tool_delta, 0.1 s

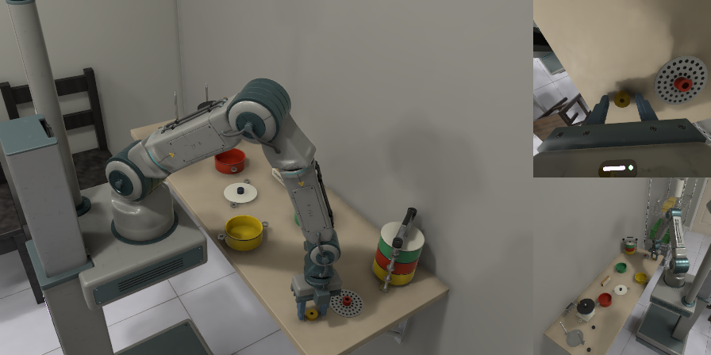R 151 937 758, -1 100 -1, 96 1 27, 48. Base. Camera 957, 2 58 82, 100 -4 0

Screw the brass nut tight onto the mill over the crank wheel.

R500500503500500500500 B500500500
